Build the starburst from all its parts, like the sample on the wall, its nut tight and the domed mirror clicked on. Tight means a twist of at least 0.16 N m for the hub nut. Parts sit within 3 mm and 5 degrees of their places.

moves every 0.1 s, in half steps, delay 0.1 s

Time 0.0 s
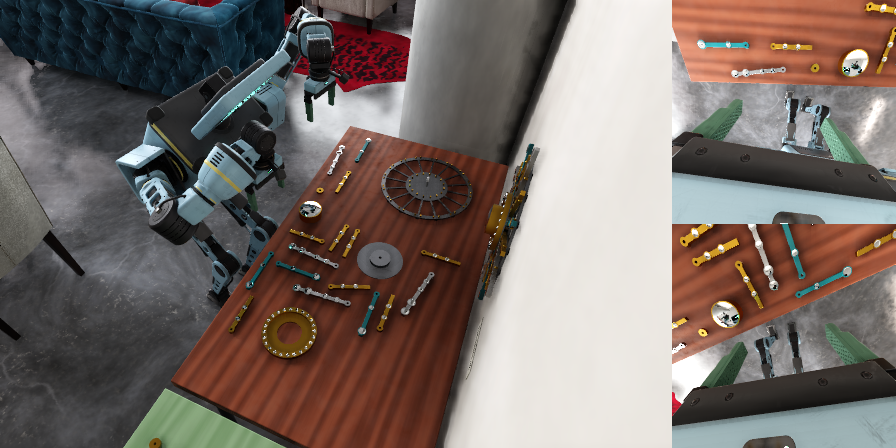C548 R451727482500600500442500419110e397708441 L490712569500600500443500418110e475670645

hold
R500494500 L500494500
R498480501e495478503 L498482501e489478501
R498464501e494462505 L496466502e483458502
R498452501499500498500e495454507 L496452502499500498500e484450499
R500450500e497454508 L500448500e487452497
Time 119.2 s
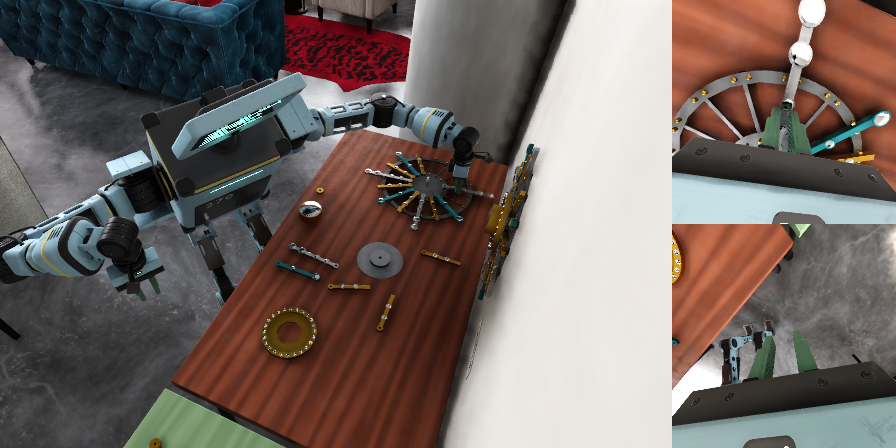C548 R383734402500600500417500444026e311703408 L615776543508600498470500405011e543716580

L500510500
L500510500
L500506500
L500504500500500500515
hold
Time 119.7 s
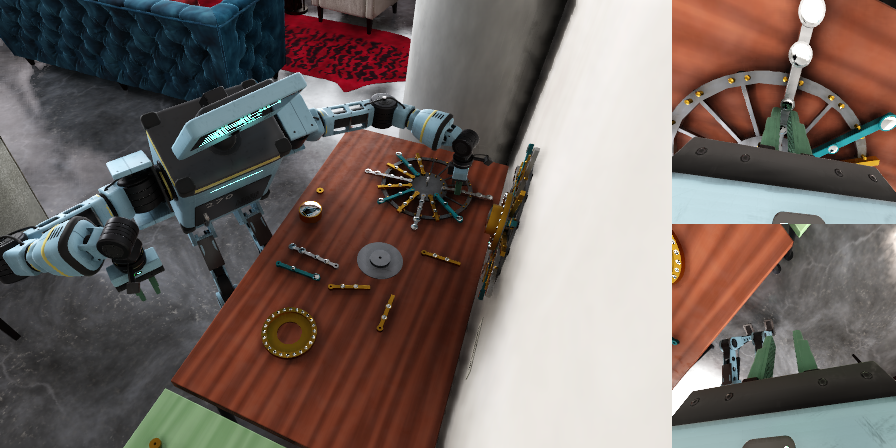C548 R383734402500600500417500444026e311703408 L615778543508600497470500405011e543717580

hold
hold
hold
hold
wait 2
L499486501
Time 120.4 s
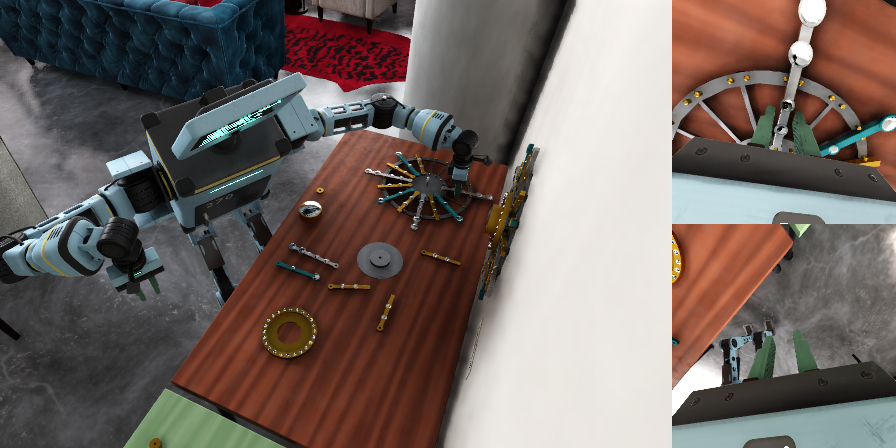C548 R383734402500600500417500444026e311703408 L615778543508600498470500405026e543717580

L497468500
L490442491499496499500
L478430474500490500500
L462446446499482501500
L450474421497474503500
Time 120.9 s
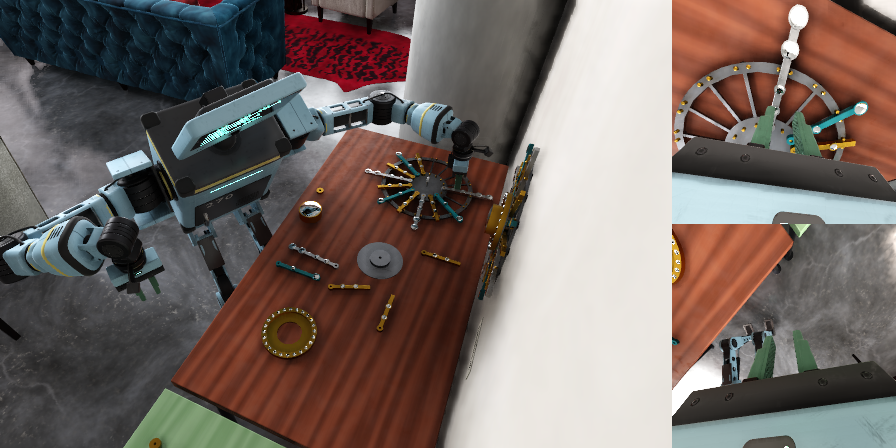C548 R383734402500600500417500444026e311703408 L611766539508600497475500403026e542714581

L445492409499470504500
L445498406499468504500e514508470
L445500406497468503500
L445498406497468503500
L444500407500470503500
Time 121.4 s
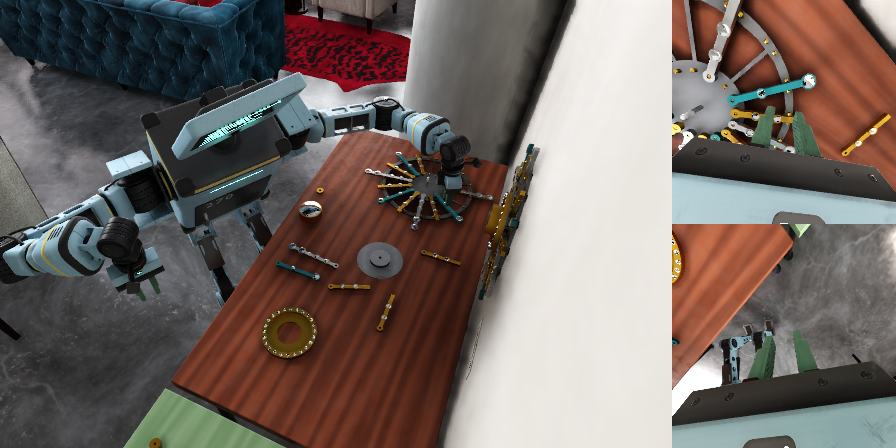C548 R383734402500600500417500444026e311703408 L596764514507600498504497400026e545716575

L444500405499470501500
L445500406497468503500
L444498407499468504500
L444498407499468504500e511512429
L445500406499468501500
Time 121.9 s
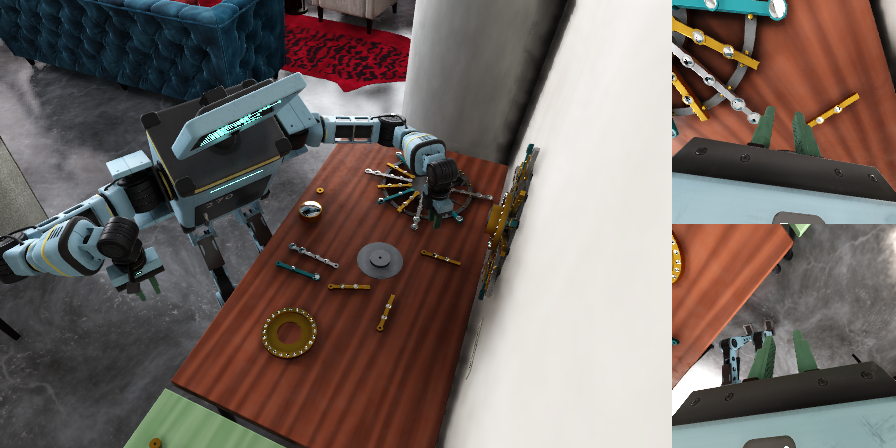C548 R383734402500600500417500444026e311703408 L581764487504600499533497406026e549722559

L445500406499468501500
L444500407499470501500
L444498407497470503500
L445498406499468504500
L444500405500468503500e485502410
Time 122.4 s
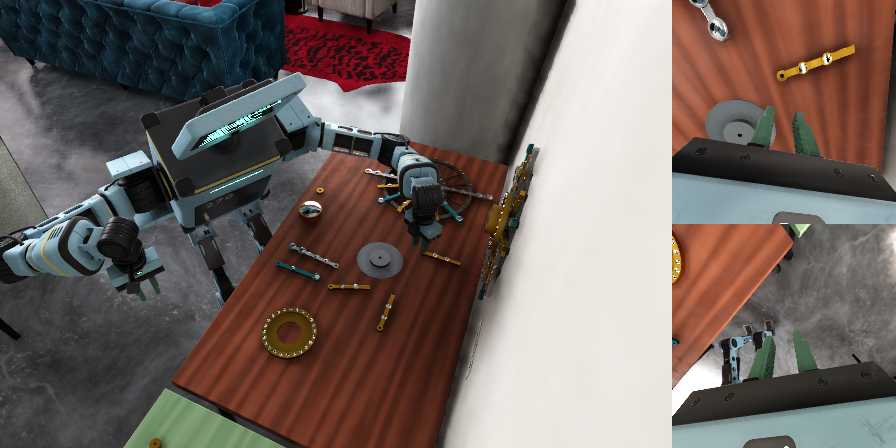C548 R383734402500600500417500444026e311703408 L566764462503600499560497420026e549726537

L444500407500468500500
L445498406499468501500
L445500406499470501500
L445500406499470501500
L444500407500470503500
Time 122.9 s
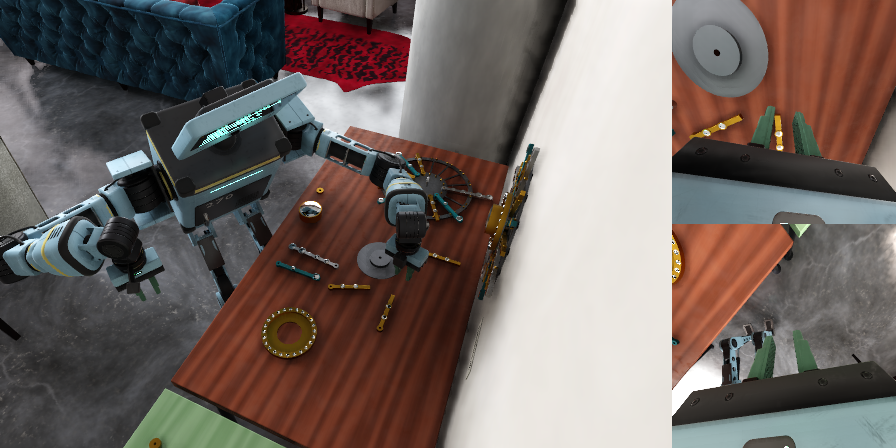C548 R383734402500600500417500444026e311703408 L551765435501600500581499441026e543726511

L447506413499472501500
L453516424499474501500e453490430
L473524453500484500500
L492524482
L500518497
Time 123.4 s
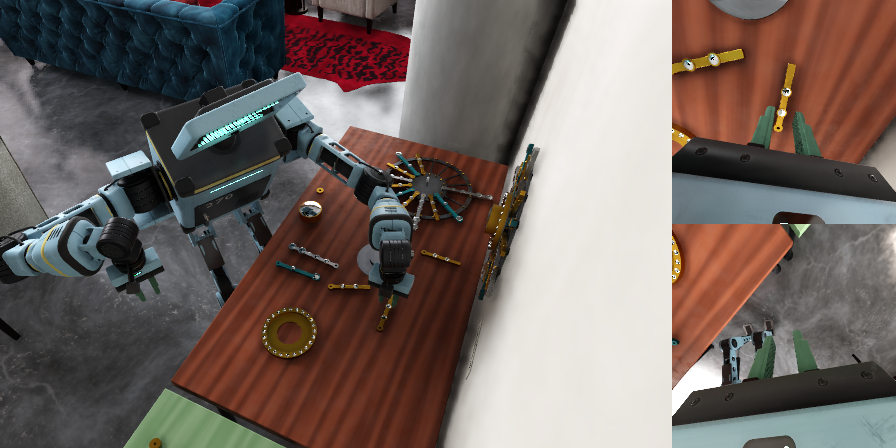C548 R383734402500600500417500444026e311703408 L540768417500600501592500460026e530725491

L500506500
hold
hold
hold
L500512500499498501500
L500526500499496501500
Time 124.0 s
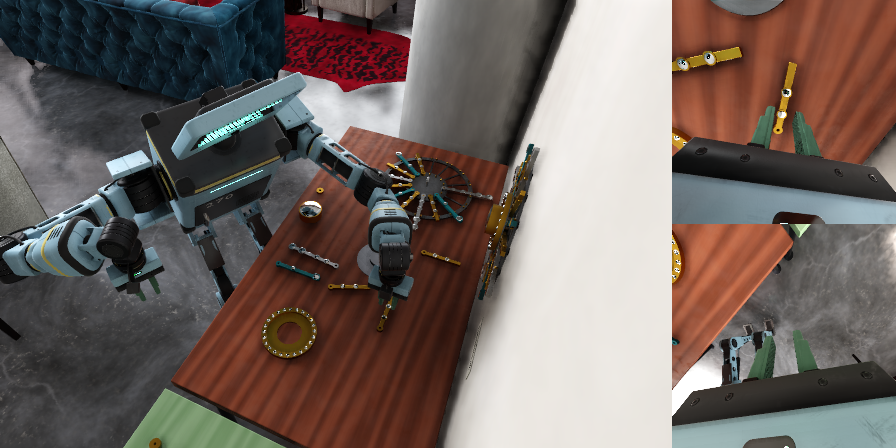C548 R383734402500600500417500444026e311703408 L540770417500600500591500459026e530726491

L501540499500496500500
L500548497
L499542499500498500500
L500530500
L500516500
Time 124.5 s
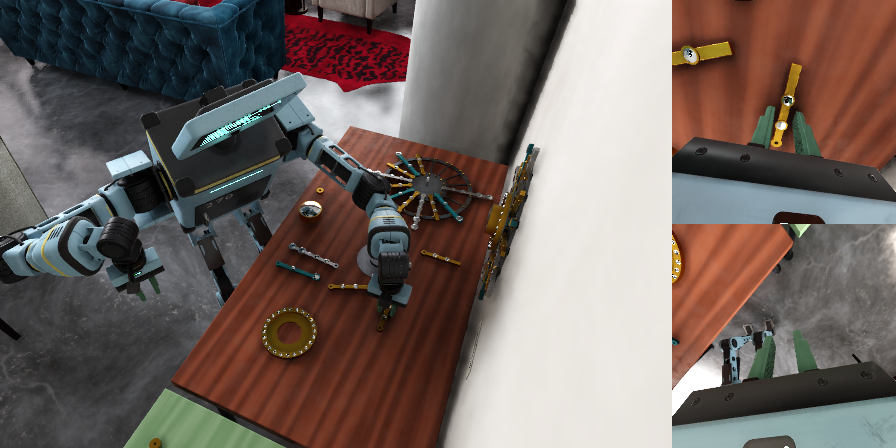C548 R383734402500600500417500444026e311703408 L540780416500600500593500462026e529731491

hold
hold
L500500500500500500474
hold
hold
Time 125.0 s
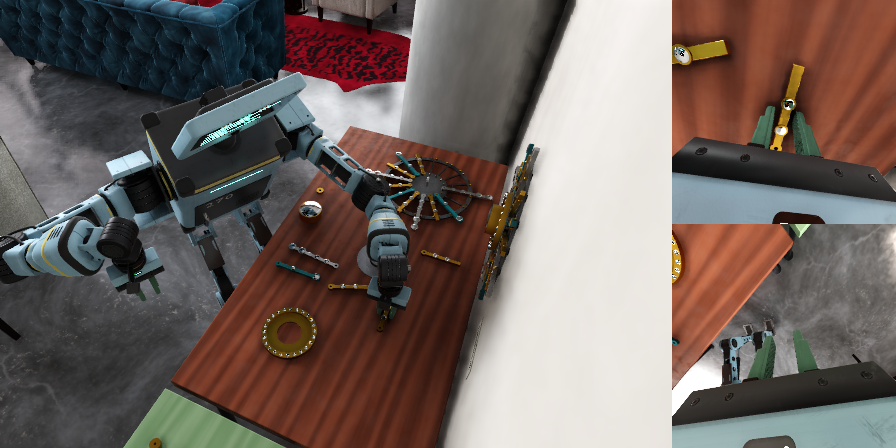C548 R383734402500600500417500444026e311703408 L540782416500600500593500462023e529732492

hold
hold
hold
L500488500
L501470501
L504442504
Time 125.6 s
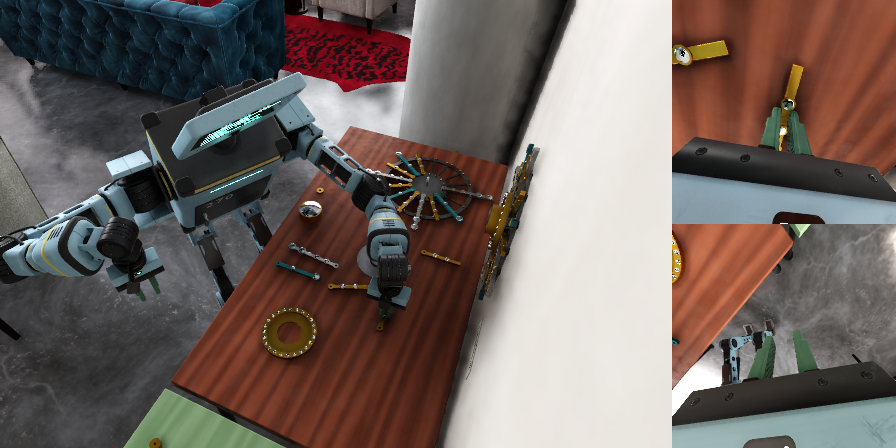C548 R383734402500600500417500444026e311703408 L540781416500600500593500462011e529732491

L509424514500504500500
L521434542500510500500e535472535
L537456569500516500500
L549478586500518500500
L552494591501520501500
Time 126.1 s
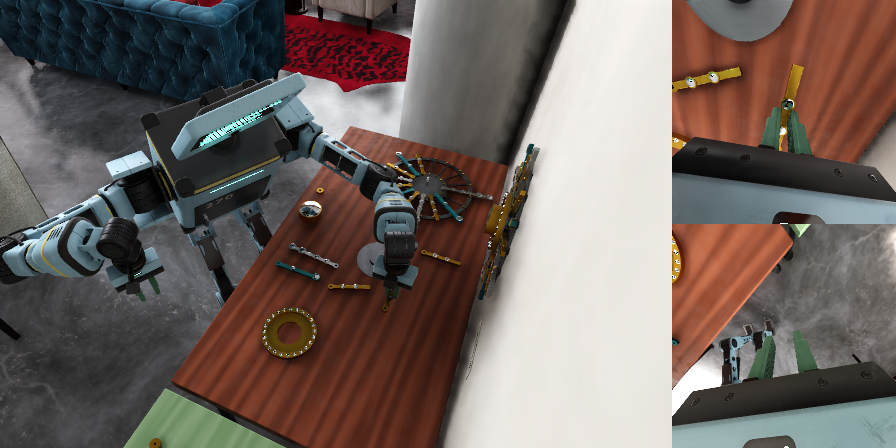C548 R383734402500600500417500444026e311704408 L545766425500600499590499456011e536726499

L553502593501522501500
L553502593503522500500
L552502591503520500500e527498585
L553502593500520500500e525492588
L552502591500522500500e519492588
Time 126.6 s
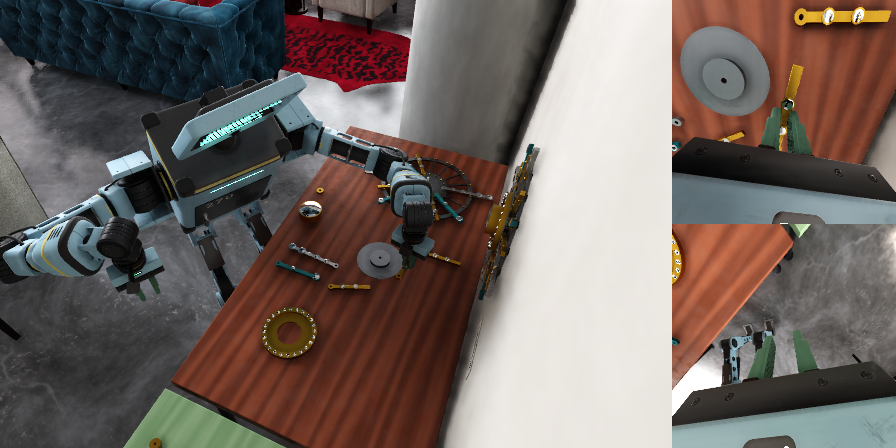C548 R383734402500600500417500444026e311703408 L559765450500600500579500439011e547727523

L552500591500522500500e513490586
L552500591501520501500
L553500593503520500500
L552502591501520499500
L552502591500520500500
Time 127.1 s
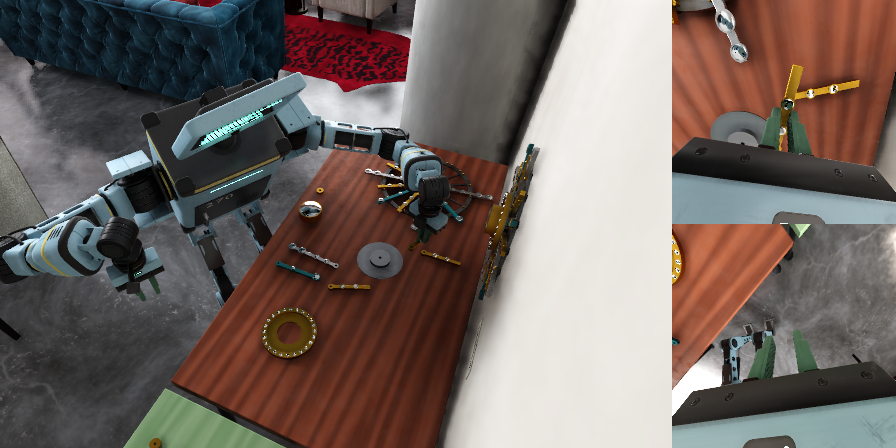C548 R383734402500600500417500444026e311703408 L573765476500600500565500424011e550725546

L552500591501522501500
L552500591501522501500
L552502591500520500500
L552502591500520500500
L552500591501520499500
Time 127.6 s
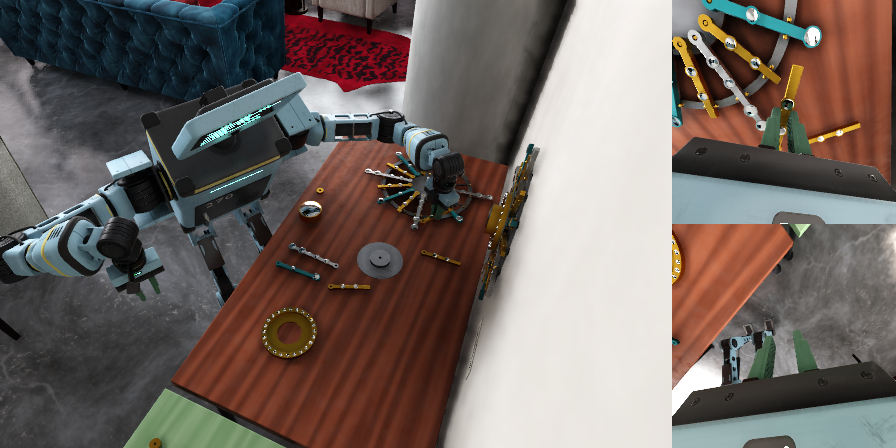C548 R383734402500600500417500444026e311703408 L587765501500600500549500413011e548721565

L552500591501522499500
L552502591500522500500
L552502591500520500500
L552500591501520499500
L553500590501522499500
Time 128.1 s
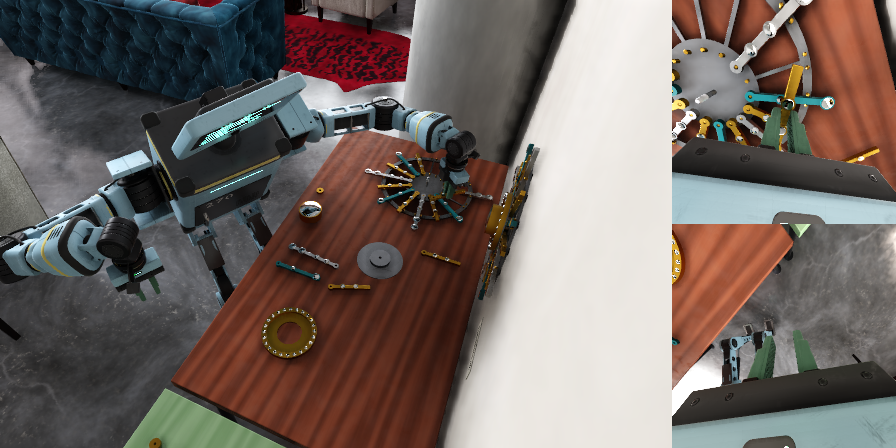C548 R383734402500600500417500444026e311703408 L601765527500600500531500405011e544716577

L553502590500522500500
L552506589500520500500
L543524575503516500500
L532544557503514500500
L518546530
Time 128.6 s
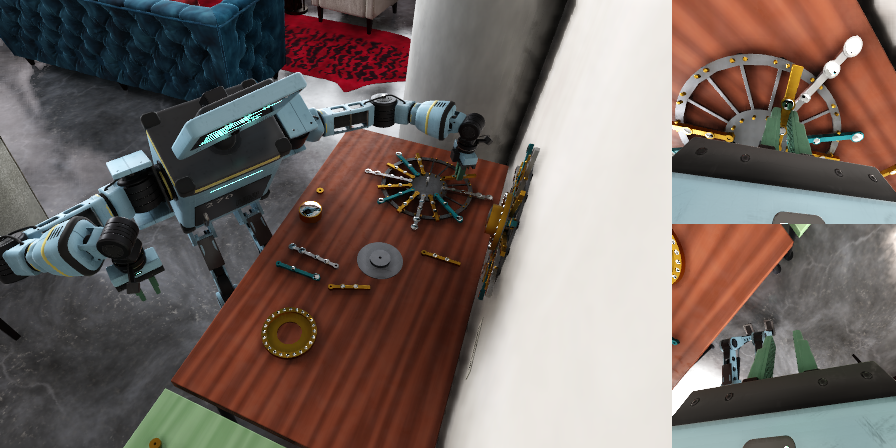C548 R383734402500600500417500444026e311703408 L615767551500600500512500401011e544716578

L506534508
L499518499
hold
hold
hold
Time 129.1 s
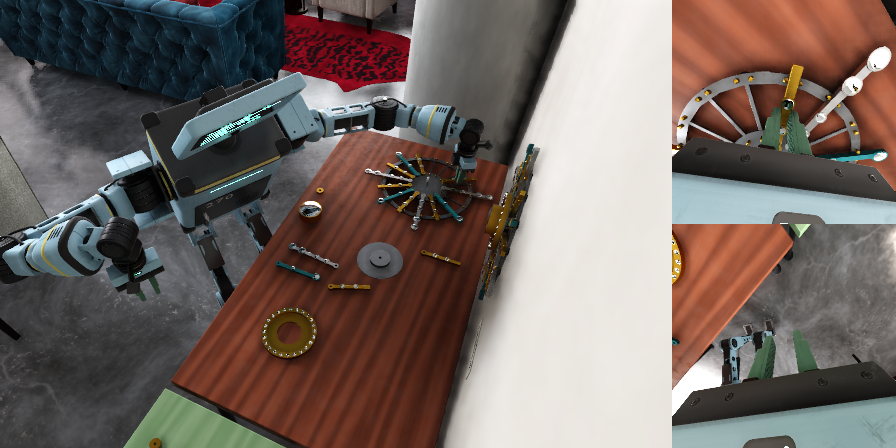C548 R383734402500600500417500444026e311703408 L617774555500600501509501400011e544718578

hold
L501504499500502500500
L500510497
L500512497
L500512500499500499500
L500512500
L500510500
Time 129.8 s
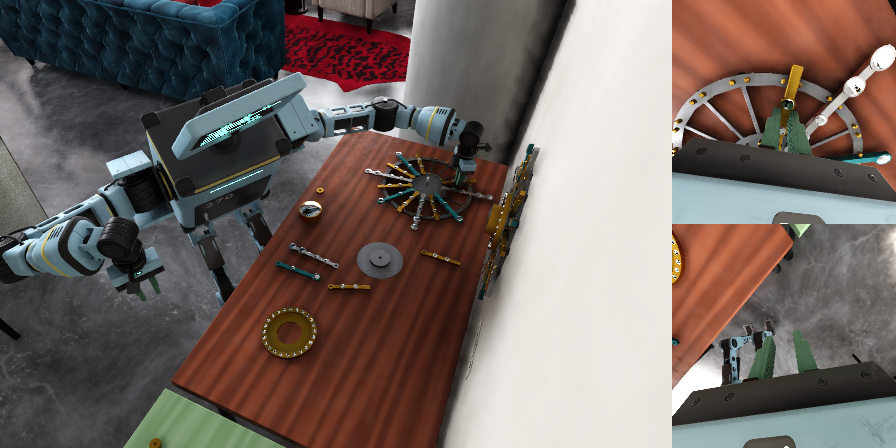C548 R383734402500600500417500444026e311703408 L617777554501600501508501400011e544718577

hold
L500502500499500501515
L500502500
L500502500500500500500
L500500500
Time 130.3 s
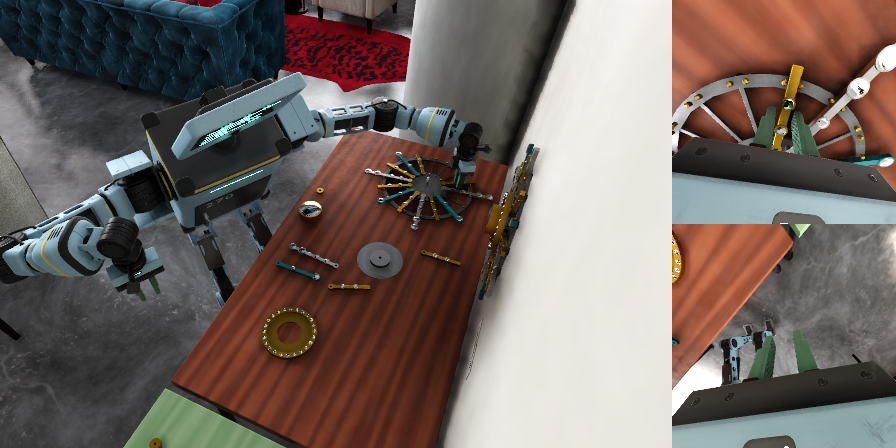C548 R383734402500600500417500444026e311703408 L617778554500600500508500400026e544719577

hold
hold
L500486500
L500470497
L495448490500502500500
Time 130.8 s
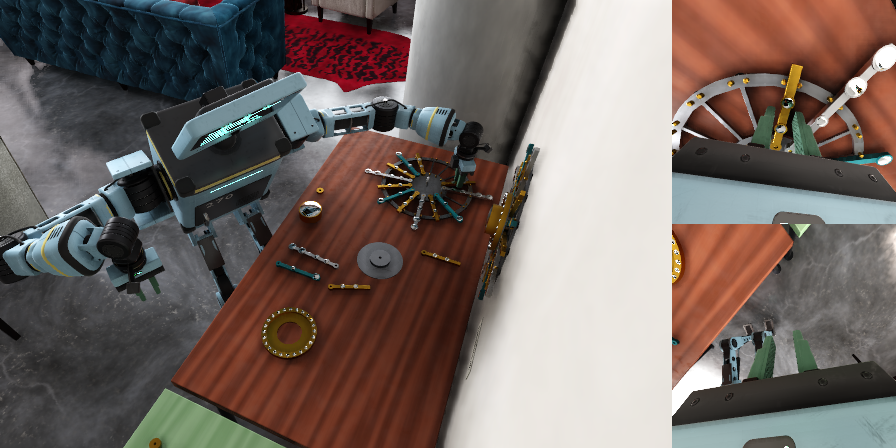C548 R383734402500600500417500444026e311703408 L617776554500600500508500400026e544718577

L492434476501504499500
L482446446501510499500
L473472418500514500500
L466490404500516500500
L466496401500516500500
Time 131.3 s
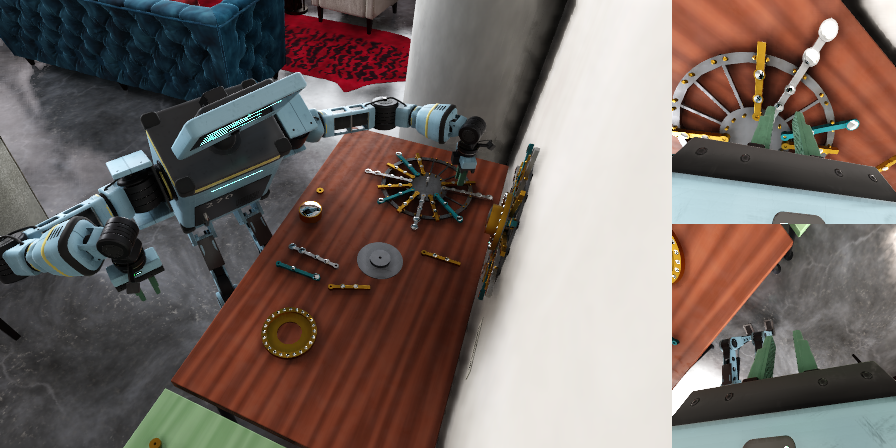C548 R383734402500600500417500444026e311703408 L612764540501600500500500400026e544717576

L466498401499516501500
L468498402499516501500
L468500402500516500500
L466500401500516500500
L466498401500516500500e510512442
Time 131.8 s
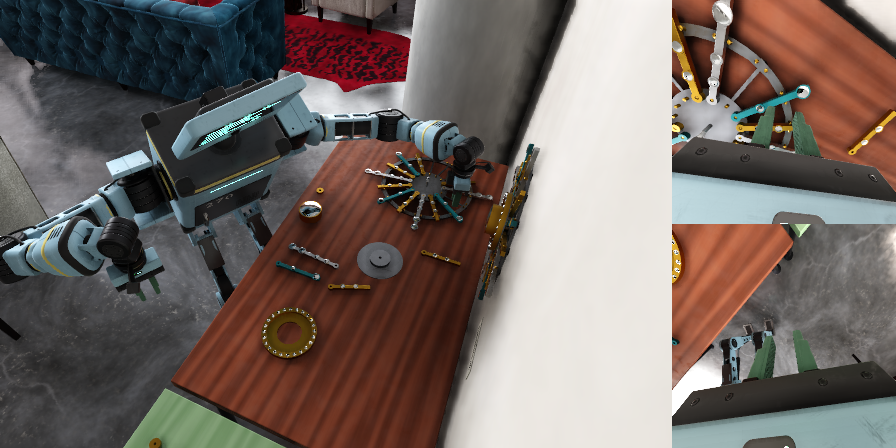C548 R383734402500600500417500444026e311703408 L603764513500600500484500401026e548721565

L466498401500518500500e509504440
L466498404500518500500e509508432
L468498402500516500500e504512428
L468500402500516500500e501508425
L466500404500516500500
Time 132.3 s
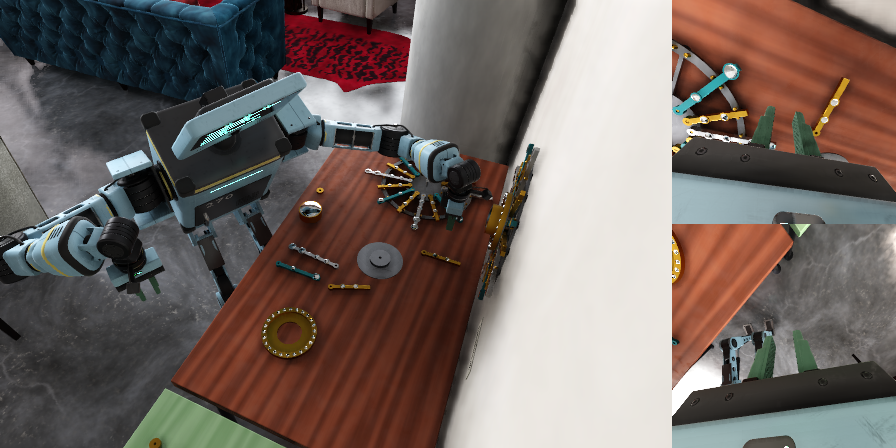C548 R383734402500600500417500444026e311703408 L594764485500600500469500405026e550724547

L468508411500514500500
L474516425499512499500
L485524454499508499500
L495526482
L500518497
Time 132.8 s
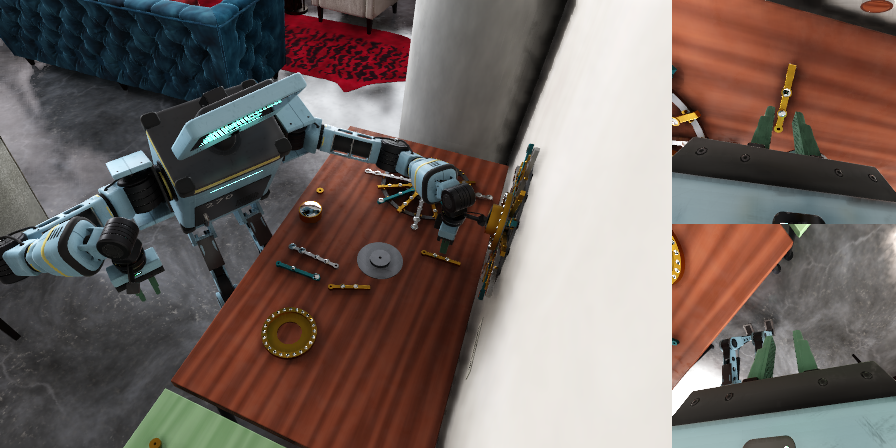C548 R383734402500600500417500444026e311703408 L588768467500600500459500409026e548726530

L500506500499500501500
hold
hold
hold
L499512501
L497526503500498500500
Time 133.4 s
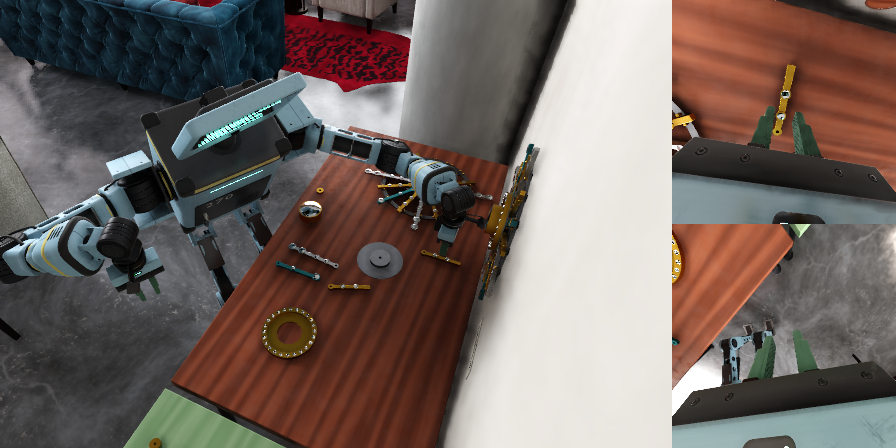C548 R383734402500600500417500444026e311703408 L588770466500600500459500409026e548727530

L497540503500496500500
L496550502500496500500
L497544500
L499530499
L500516500
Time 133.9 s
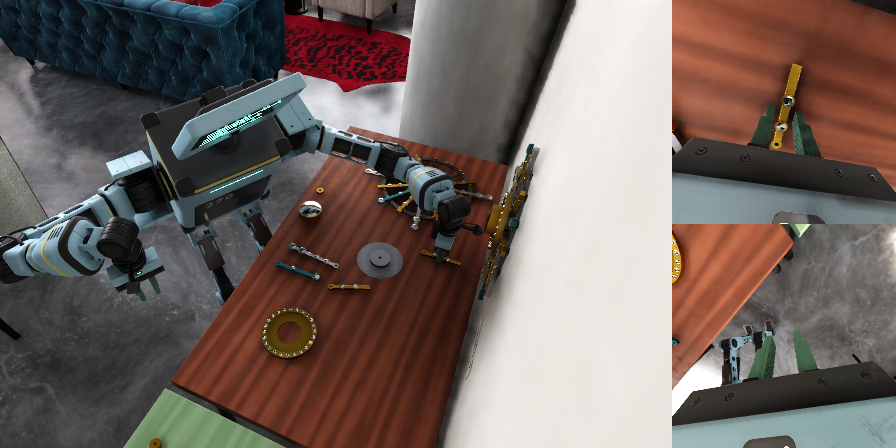C548 R383734402500600500417500444026e311703408 L587780467500600500461500408026e547732532

hold
hold
L500502500500500500474
hold
hold
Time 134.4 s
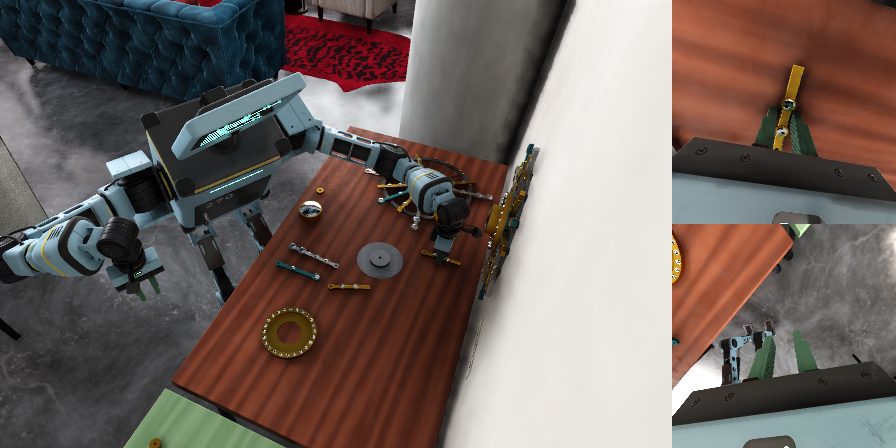C548 R383734402500600500417500444026e311703408 L587782467500600500461500408013e547733532

hold
hold
hold
L500488500
L500468500
L503438506
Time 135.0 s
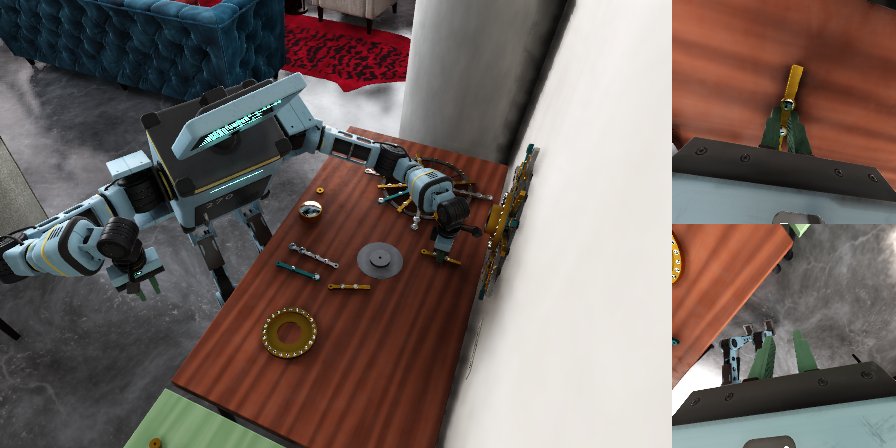C548 R383734402500600500417500444026e311703408 L587780467500600500461500408011e547733532

L506422520500502500500e510462512
L518432552500506500500
L529458581501510499500
L535482598500514500500
L537496605501514501500
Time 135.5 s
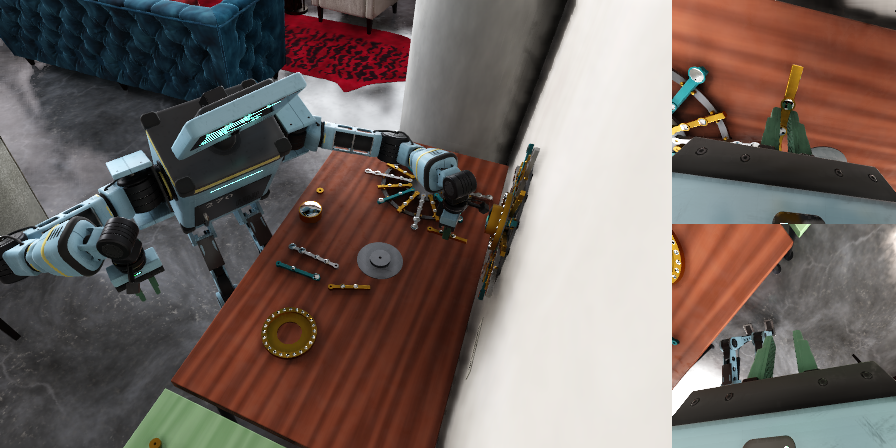C548 R383734402500600500417500444026e311703408 L592765480501600500456500410011e550725540

L537502605501514501500
L537502602500514500500
L538502603500514500500
L537502605501514499500
L535502603501514499500
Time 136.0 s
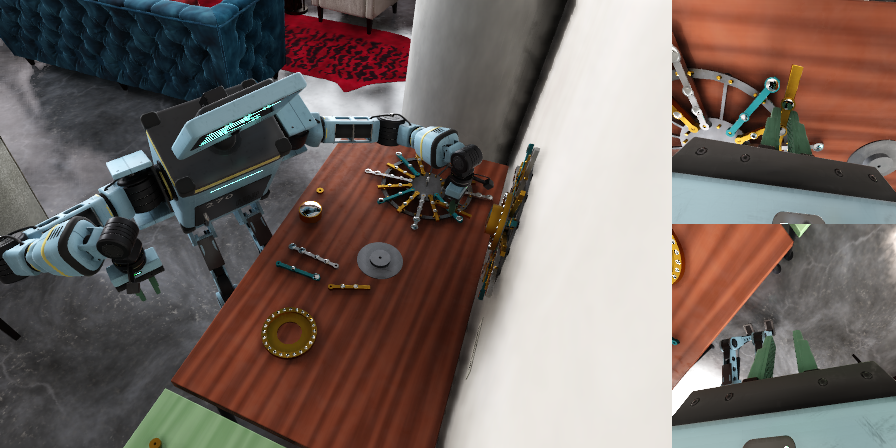C548 R383734402500600500417500444026e311703408 L602765509500600500444500417011e549722560

L535504600500514500500
L532524586501512501500
L524542568501508501500
L514544538501504499500
L506534511
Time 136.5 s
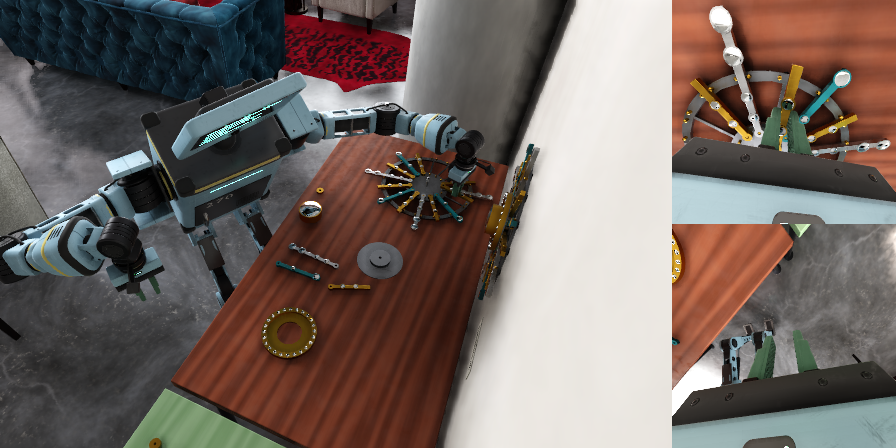C548 R383734402500600500417500444026e311703408 L610771532500600501435500424011e546720573

L500518500
L499506499
hold
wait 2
L500508500499500501500
L500514500
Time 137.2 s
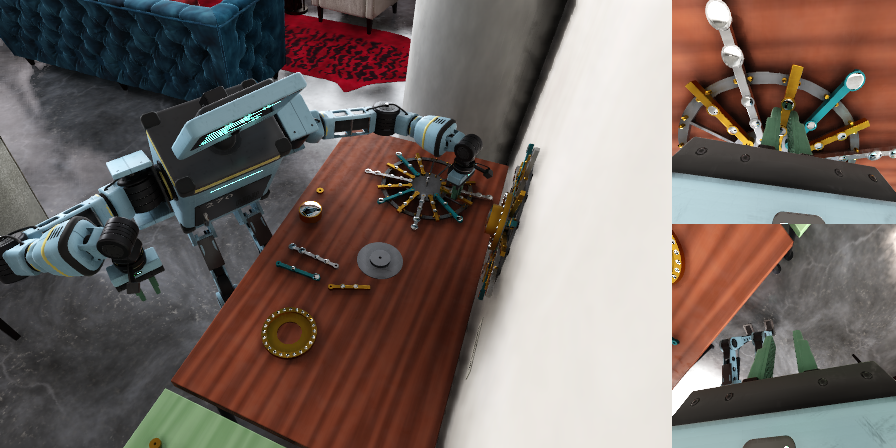C548 R383734402500600500417500444026e311703408 L610774532501600501435501424011e545720573

L500514500
L500512500
L500512500
L500512500
L500508500
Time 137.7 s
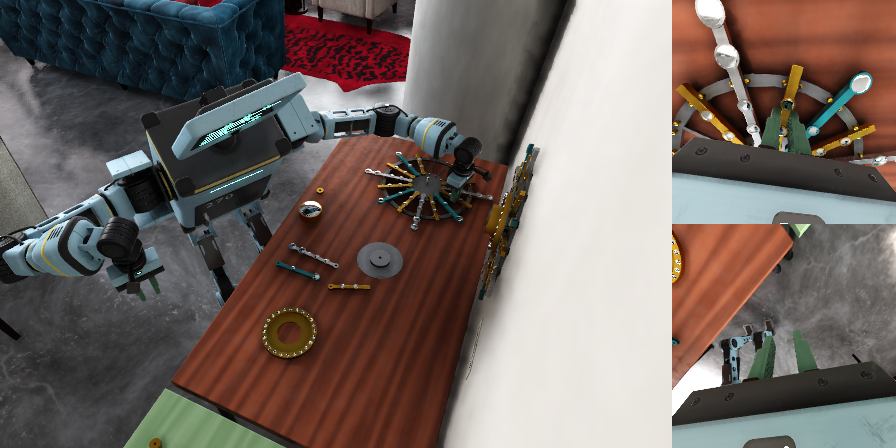C548 R383734402500600500417500444026e311703408 L610778532500600500435500424011e545721573

L500504500500500500515
hold
hold
hold
hold
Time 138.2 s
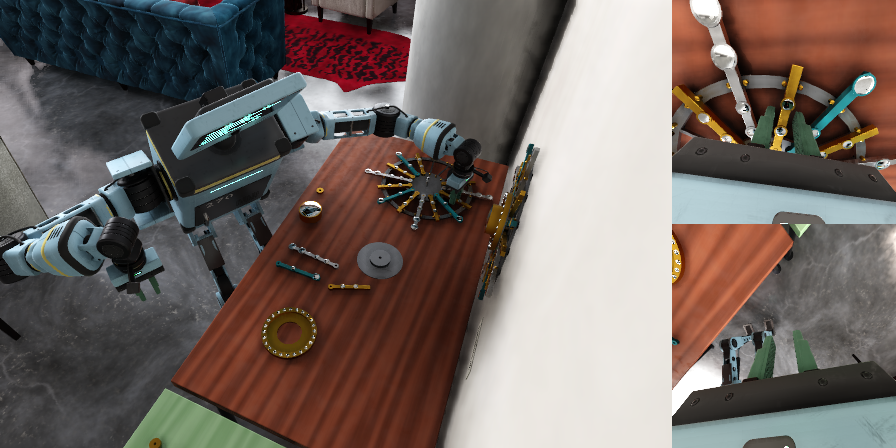C548 R383734402500600500417500444026e311703408 L610779532500600500435500424026e545722573

hold
L500486500
L499468499
L490442491500498500500e500478506
L475430480500496500500
L453446457500492500500
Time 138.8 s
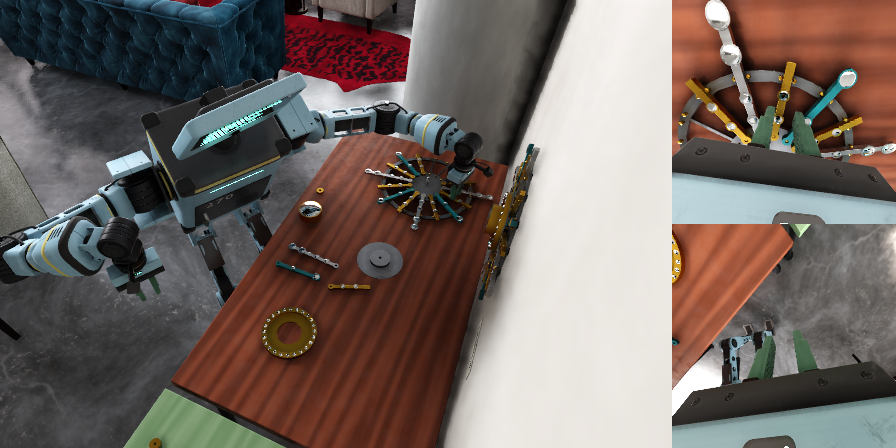C548 R383734402500600500417500444026e311703408 L608770531500600500436500423026e545719574

L432474438500486500500
L423492427500484500500
L420498424500484500500
L421500424499484501500
L419500425499484501500
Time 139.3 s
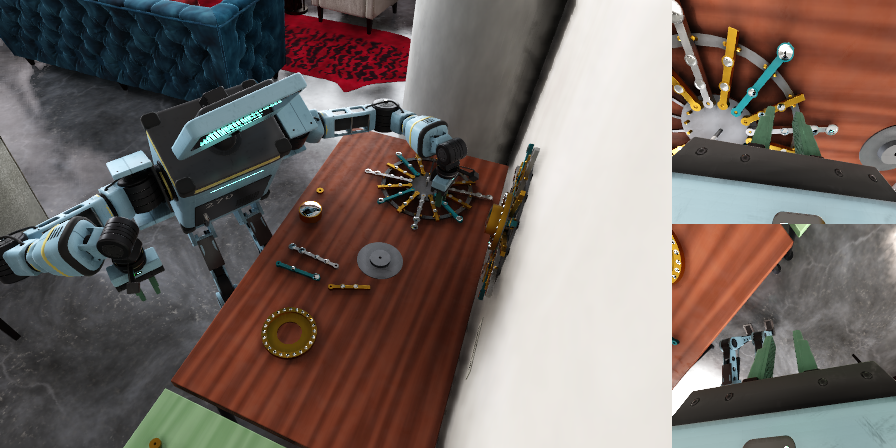C548 R383734402500600500417500444026e311703408 L589764513501600500447501415026e545718575

L421500424499484501500
L421500424500484503500
L422498425499484501500
L421498424500484500500e511516447
L421500424500484500500
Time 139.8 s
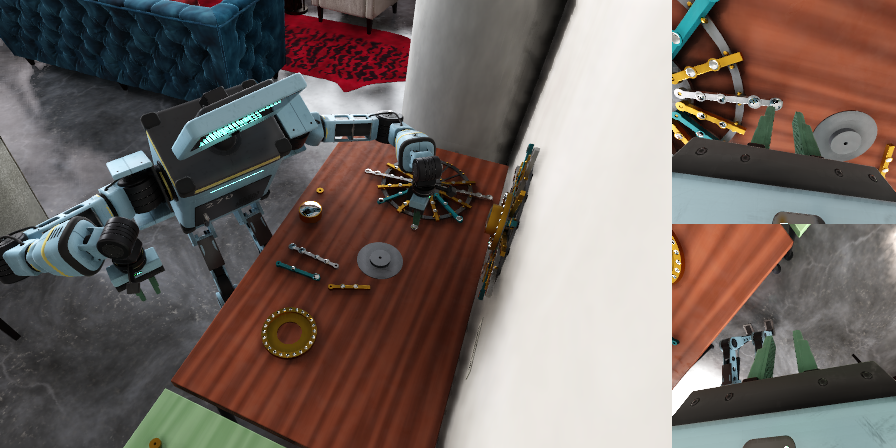C548 R383734402500600500417500444026e311703408 L568764492501600500460500408026e547723565

L421500424499484501500
L422500425499486501500
L422498425499486501500e503518423
L421500424499484501500e501502422
L421498424500484500500e500488421
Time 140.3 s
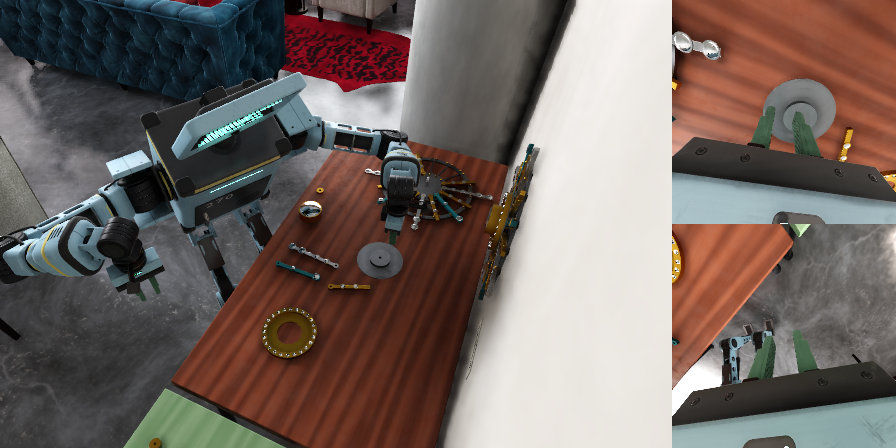C548 R383734402500600500417500444026e311703408 L546764471500600500474500403026e549728546

L422498425500484500500e495486417
L421500427499484501500e489484414
L421500427499484501500e484486414
L422500425500484500500e477496413
L426508429500486500500e471506416
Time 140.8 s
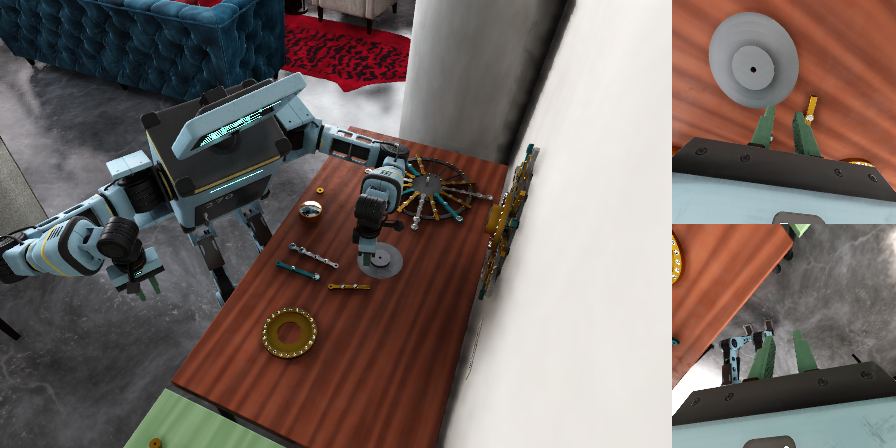C548 R383734402500600500417500444026e311703408 L524764450500600500490500401026e547725523

L437514439499488501500e470510432
L460522463499492501500
L485526486
L498520496
hold
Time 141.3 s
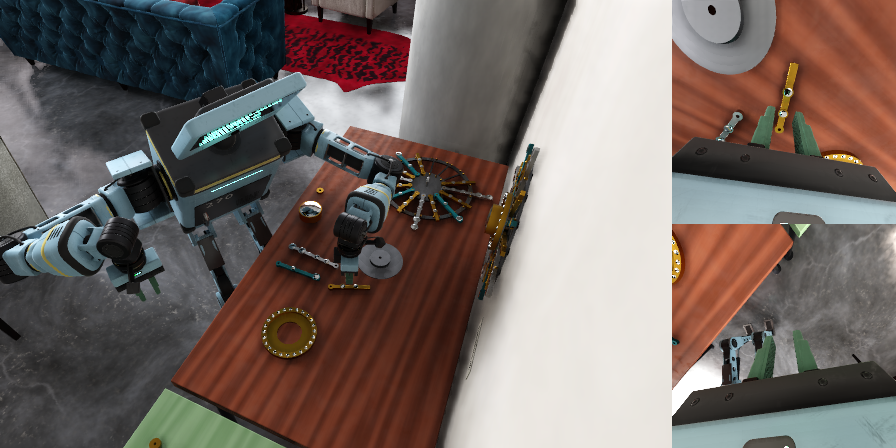C548 R383734402500600500417500444026e311703408 L513769439500600500497500400026e541727508

L500500500
hold
hold
L500512500500498500500
L500524500
L500538497500498500500
